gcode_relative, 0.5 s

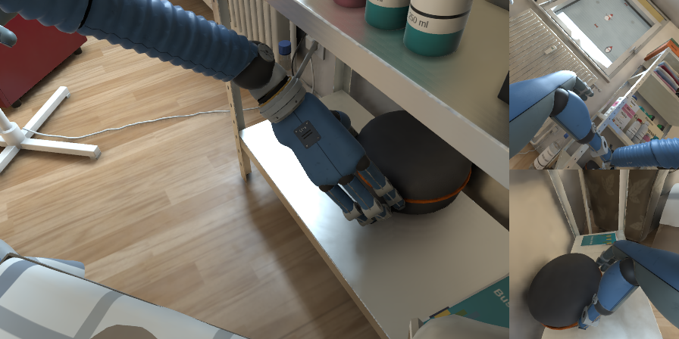R 586 -830 72, 44 -46 -77, -82 -55 -14, 148, tips 24 -12 197, 36 162 199, 7 161 200, -22 161 194. L 588 -163 379, -7 -99 12, -91 1 -42, 154, tips 26 17 196, 37 -167 199, 7 -168 200, -22 -169 194. Camera 16 -829 676, 62 27 -73, 31 -95 -9

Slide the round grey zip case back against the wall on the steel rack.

T1 G91 G1 X-40.4 Y44.6 Z1.0 A0.4 B0.3 C0.3 S153.6
T1 M100 (thumb) -0.5 -7.2 -1.4
T1 M100 (index) -0.4 8.5 -2.0
T1 M100 (middle) 0.0 4.9 0.0
T1 M100 (ring) 0.0 4.9 0.0
T2 G91 G1 X0.4 Y0.0 Z0.0
